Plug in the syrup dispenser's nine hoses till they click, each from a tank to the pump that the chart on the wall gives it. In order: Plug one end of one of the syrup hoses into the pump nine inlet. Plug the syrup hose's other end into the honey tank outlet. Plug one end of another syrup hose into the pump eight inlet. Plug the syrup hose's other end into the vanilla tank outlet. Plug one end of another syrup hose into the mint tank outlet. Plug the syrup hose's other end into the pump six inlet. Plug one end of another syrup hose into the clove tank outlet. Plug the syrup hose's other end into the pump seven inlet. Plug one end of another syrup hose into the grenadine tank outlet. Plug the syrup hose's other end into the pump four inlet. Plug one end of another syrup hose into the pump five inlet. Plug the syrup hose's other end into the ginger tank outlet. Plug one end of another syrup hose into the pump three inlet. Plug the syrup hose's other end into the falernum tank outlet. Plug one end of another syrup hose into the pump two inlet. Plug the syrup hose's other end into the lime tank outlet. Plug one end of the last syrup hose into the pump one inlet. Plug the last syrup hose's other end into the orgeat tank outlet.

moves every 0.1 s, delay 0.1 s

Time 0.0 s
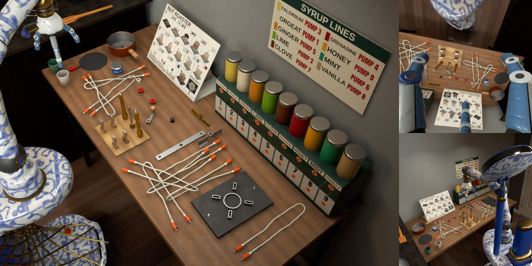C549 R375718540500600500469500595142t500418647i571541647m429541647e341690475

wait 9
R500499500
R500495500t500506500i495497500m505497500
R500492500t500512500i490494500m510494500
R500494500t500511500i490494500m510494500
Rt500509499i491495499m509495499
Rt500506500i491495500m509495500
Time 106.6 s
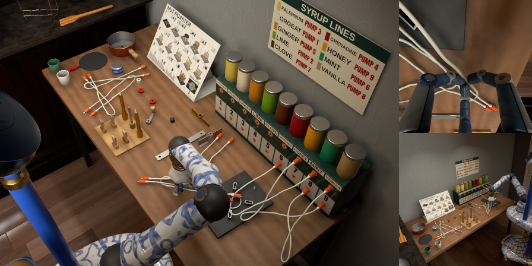C549 R485816457500600500401500487005t500491633i510506634m491504634e510724386

R491478490491514485500t500508495i488493492
R490479488490518483500
R491486490492523488500
R492493493497527495500e489495509
R494499493500529500500
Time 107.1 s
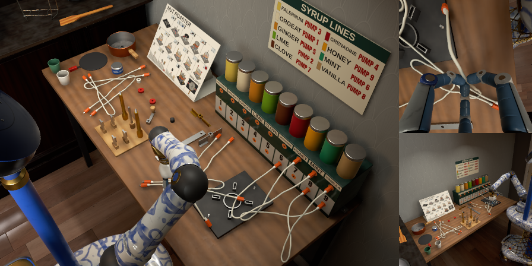C549 R481807451521596482404524516004t500491633i510506634m491504634e495712394

R494502494502529502500
R494506495504526503500
R495510494505521503500
R496516494507511503500
R496522496509503504500e509503489
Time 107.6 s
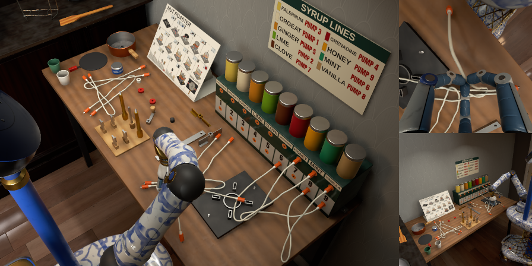C549 R478809448508597479423520561004t500491633i510505634m492504634e493710392

R498524497509500504500e511505491
R500525498509500503500e510505493
R500523499509500503500
R500520499508500503500t500507495
R500512499505499502500t500503496i492496494m506497494
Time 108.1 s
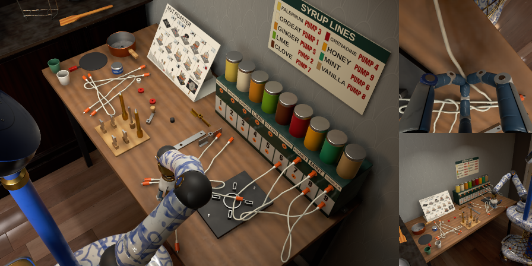C549 R476822447502600495424504565003t500491633i510505634m492504633e498712388

Rt500496498i500500497m499502497
R500499500501500500500t500492500i505504499m493505499
Rt500491501i505505500m492506501
Rt500492501i504504500m492506501
Rt500497500m497502500
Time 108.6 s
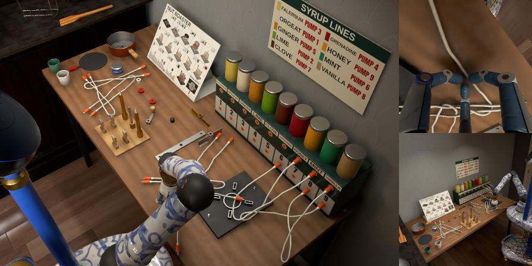C549 R476825447500600500424500565015t500484632i514508632m487507632e499713387

Ri501500500m500501500
R500500500t500501500
hold
Ri499500500
hold
